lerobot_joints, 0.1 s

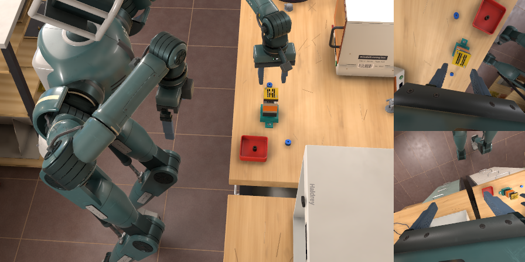R joints 148 49 -105 108 -45 106 -119, 320 -206 372, 0 0 -100, 0 100 0, 110. L joints 109 30 -107 86 -73 84 -23, 512 138 153, 0 0 -100, -97 -25 0, 54. Torso joints 375. Base. Camera 586 -1044 1448, -15 59 -79, 98 20 -4
{"right_j1.pos": 148.4, "right_j2.pos": 48.6, "right_j3.pos": -105.4, "right_j4.pos": 108.3, "right_j5.pos": -44.5, "right_j6.pos": 105.9, "right_j7.pos": -118.9, "right_grip.pos": 100, "left_j1.pos": 108.7, "left_j2.pos": 29.6, "left_j3.pos": -106.6, "left_j4.pos": 85.6, "left_j5.pos": -73.1, "left_j6.pos": 84.4, "left_j7.pos": -22.9, "left_grip.pos": 49, "t1.pos": 375.0, "forward.pos": 0.0, "left.pos": 0.0, "turn_left.pos": 0.0}

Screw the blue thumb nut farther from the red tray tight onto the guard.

{"right_j1.pos": 148.4, "right_j2.pos": 48.6, "right_j3.pos": -105.4, "right_j4.pos": 108.3, "right_j5.pos": -44.5, "right_j6.pos": 105.9, "right_j7.pos": -118.9, "right_grip.pos": 100, "left_j1.pos": 108.3, "left_j2.pos": 34.1, "left_j3.pos": -109.0, "left_j4.pos": 88.7, "left_j5.pos": -74.5, "left_j6.pos": 82.1, "left_j7.pos": -7.4, "left_grip.pos": 24, "t1.pos": 374.9, "forward.pos": 0.2, "left.pos": -0.1, "turn_left.pos": 0.0}
